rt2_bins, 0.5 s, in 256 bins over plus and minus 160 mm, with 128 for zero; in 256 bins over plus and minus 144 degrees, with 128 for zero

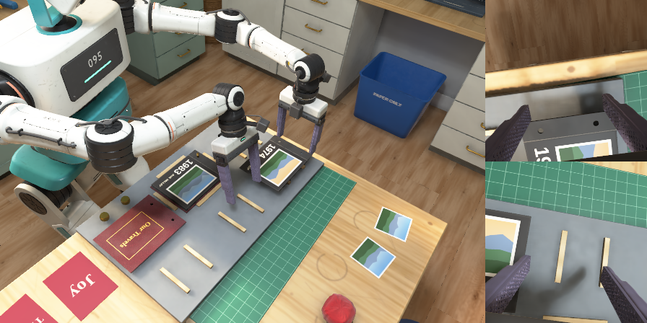R 542 5 78, 27 -19 -94, -26 -96 12, 102. L 611 247 67, 0 0 -100, 97 -25 0, 104. Base. Camera 774 -610 880, -25 64 -73, 92 39 3

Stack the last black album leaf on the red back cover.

0 66 81 127 128 128 128 49 65 81 127 128 128 128 48 128 128 128
